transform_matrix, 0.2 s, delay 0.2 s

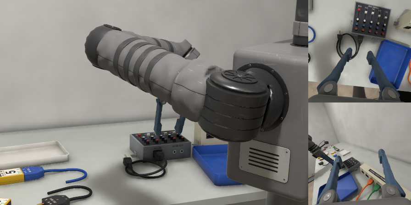R 405 -527 1138, 91 42 -7, 41 -91 -2, 124. L 512 -164 978, 30 -16 -94, -47 -88 0, 51. Camera -427 1001 1446, 63 -73 -25, -76 -66 2
right matrix: 0.072 0.415 0.907 0.405 0.010 -0.910 0.415 -0.527 0.997 -0.021 -0.070 1.138; gripper: 0.124
left matrix: 0.828 -0.473 0.300 0.512 -0.445 -0.881 -0.161 -0.164 0.340 -0.001 -0.940 0.978; gripper: 0.051

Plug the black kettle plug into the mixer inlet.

done
